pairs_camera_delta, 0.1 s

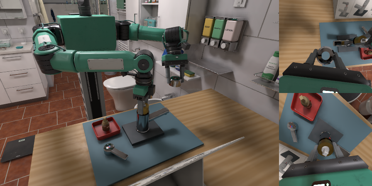R 15 64 672, -1 87 50, 35 -46 81, 49. L 171 -59 742, 7 99 11, -98 9 -18, 56. Base. Camera 531, 1 -87 -49

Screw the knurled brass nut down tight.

R: position x=+0 y=+0 z=-1 rotation rx=-0.4 ry=+5.4 rz=+2.7 grip=-10 | L: position x=+0 y=+0 z=+0 grip=-10 | base forward=+0 left=+0 turn_left=+0.0
